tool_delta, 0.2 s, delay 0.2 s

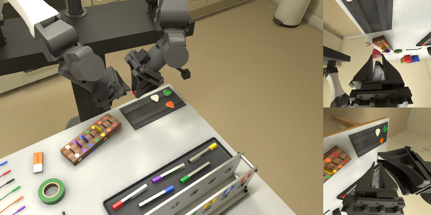R -66 583 565, 71 70 10, 65 -71 28, 14. L -33 601 577, -66 69 -28, 43 5 -90, 26. Camera 709, 5 76 65, 100 -6 0

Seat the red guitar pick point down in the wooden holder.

R504502514499501500499 L500500500500500500499
